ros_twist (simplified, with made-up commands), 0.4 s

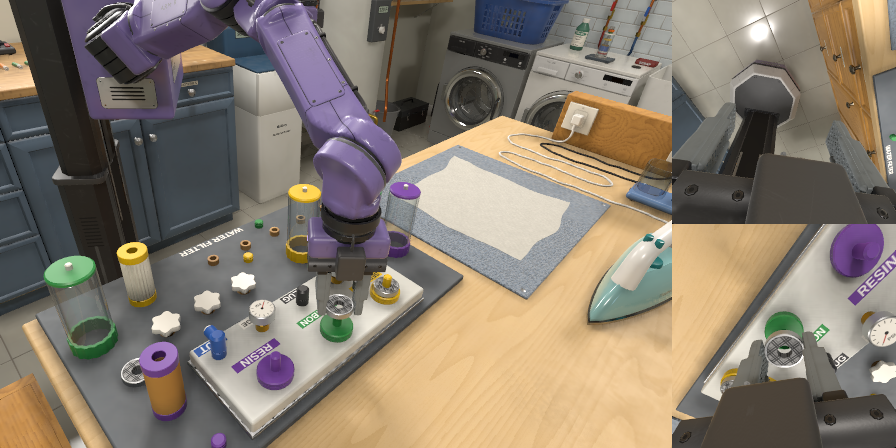R 375 -716 98, 0 0 -100, -99 14 0, 37. L 417 -75 247, 0 0 -100, 0 -100 0, 94. Base. Camera 244 -1114 509, 23 79 -56, 97 -22 8

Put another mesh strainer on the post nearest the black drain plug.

right_twist: {linear: {x: 0.000, y: -0.001, z: -0.055}, angular: {x: 0.00, y: 0.00, z: 0.00}}
right_gripper: {position: 0.033}
left_twist: {linear: {x: 0.000, y: 0.000, z: 0.000}, angular: {x: 0.00, y: 0.00, z: 0.00}}
left_gripper: {position: 0.094}
cmd_vel: {linear: {x: 0.000, y: 0.000}, angular: {z: 0.000}}
